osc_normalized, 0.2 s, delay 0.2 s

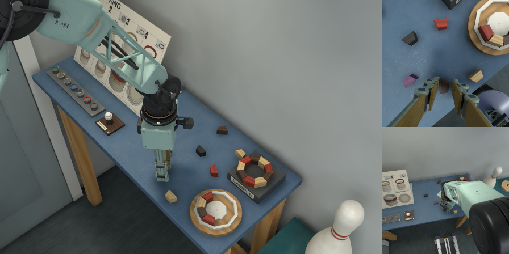R 728 37 38, 0 0 -100, -75 -66 0, 34. Base. Camera 279 -566 1069, 45 49 -75, 74 -68 0

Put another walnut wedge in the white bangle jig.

[0.000, 0.000, -0.004, 0.000, 0.000, 0.000, 0.83, 0.000, 0.000, 0.000]
